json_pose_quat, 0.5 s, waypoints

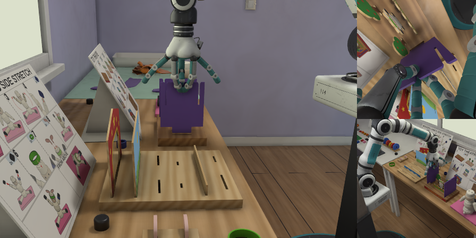R 571 -156 178, -1 1 -100, 14 99 0, 2, tips 0 -5 146, 112 -36 129, 6 9 146, -6 9 146, -112 -36 129. Base. Camera 811 851 399, -21 -93 -30, -98 22 2
{"arm": {"position": [0.571, -0.156, 0.178], "rotation": [0.003, -0.072, -0.997, -0.002], "gripper": 0.002, "thumb": [0.000, -0.005, 0.146], "index": [0.112, -0.036, 0.129], "middle": [0.006, 0.009, 0.146], "ring": [-0.006, 0.009, 0.146], "little": [-0.112, -0.036, 0.129]}, "base": [0.000, 0.000, 0.000]}

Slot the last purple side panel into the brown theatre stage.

{"arm": {"position": [0.571, -0.156, 0.171], "rotation": [0.006, -0.073, -0.997, -0.003], "thumb": [0.000, 0.016, 0.132], "middle": [-0.004, -0.005, 0.134], "ring": [0.003, -0.005, 0.135]}}
